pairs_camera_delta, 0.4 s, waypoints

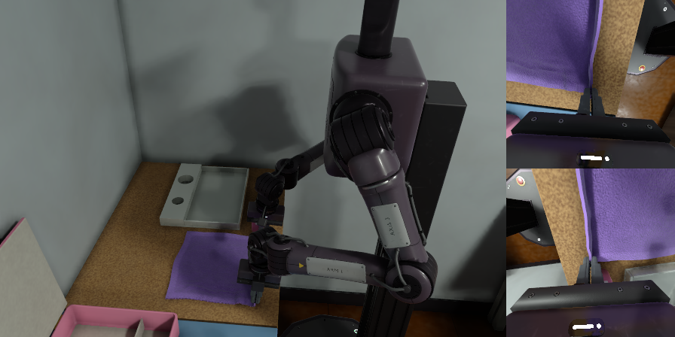R 32 213 1417, -8 77 63, -99 -13 4, 2. L 7 354 1207, -10 82 56, 99 14 -3, 2. Base. Camera 993, 1 -83 -55

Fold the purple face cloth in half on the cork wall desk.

R: position x=-64 y=-60 z=-25 rotation rx=-6.4 ry=-2.1 rz=+2.3 grip=-2 | L: position x=-65 y=-59 z=-29 rotation rx=+0.2 ry=-1.7 rz=+2.8 grip=-2 | base forward=+0 left=+0 turn_left=+0.0
